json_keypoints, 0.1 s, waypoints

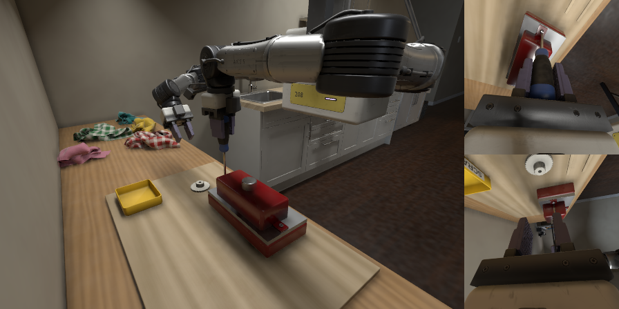R 456 -228 175, 0 67 -74, -100 0 0, 34. L 428 -29 234, 0 0 -100, -96 -27 0, 29. Base. Camera 750 484 427, -52 -76 -40, -82 57 -3
{"right": {"points": [455.9, -308.4, 263.9, 483.4, -228.4, 174.7, 429.4, -228.2, 174.5]}, "left": {"points": [427.8, -29.4, 354.2, 404.1, -36.0, 234.2, 451.1, -22.6, 234.1]}, "base": [0.0, 0.0, 0.000]}

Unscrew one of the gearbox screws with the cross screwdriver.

{"right": {"points": [455.8, -307.6, 264.5, 483.3, -228.3, 174.6, 429.4, -227.8, 174.6]}, "left": {"points": [427.4, -29.2, 349.2, 417.9, -32.1, 229.2, 437.4, -26.4, 229.2]}}
